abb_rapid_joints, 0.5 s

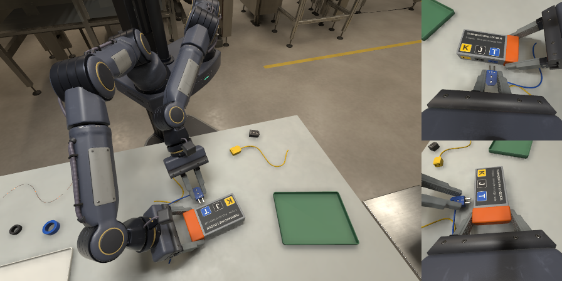R joints 41 59 -5 47 35 77 62, 566 -471 19, 33 64 -69, 88 -47 0, 79. L joints -53 93 14 35 113 -45 65, 516 -393 33, 61 -28 -74, -41 -91 0, 24. Torso joints 475. Camera 705 -552 575, -40 47 -79, 78 63 -2
T_ROB_R: MoveAbsJ [41.2,58.5,-5.1,47.1,34.7,77.5,61.5], vmax, fine, tool0;
T_ROB_R: g_MoveTo 78.7;
T_ROB_L: MoveAbsJ [-52.8,93.4,13.9,34.9,112.6,-45.2,65.2], vmax, fine, tool0;
T_ROB_L: g_MoveTo 23.6;
Set_torso [475.5];

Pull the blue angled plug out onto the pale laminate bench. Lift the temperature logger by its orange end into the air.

T_ROB_R: MoveAbsJ [41.1,58.9,-5.3,46.9,34.5,77.2,61.7], vmax, fine, tool0;
T_ROB_R: g_MoveTo 68.7;
T_ROB_L: MoveAbsJ [-55.5,92.8,9.7,37.4,110.9,-49.3,78.3], vmax, fine, tool0;
T_ROB_L: g_MoveTo 0.0;
